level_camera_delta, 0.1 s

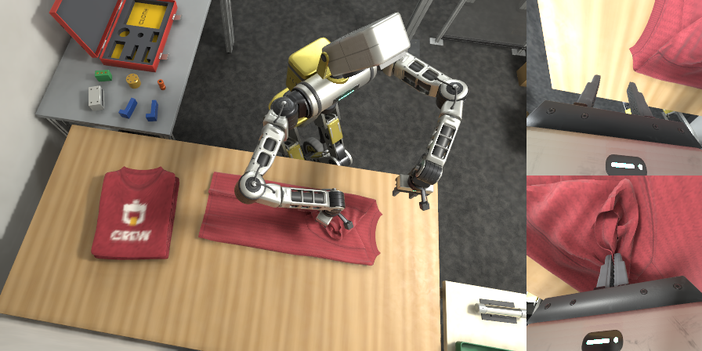R 245 1294 337, 1 100 0, -57 0 -82, 3. L 517 1191 398, 0 100 0, -99 0 16, 49. Base. Camera 2104, 1 93 37, 100 -1 0

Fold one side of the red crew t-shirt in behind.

R500499500501500500501
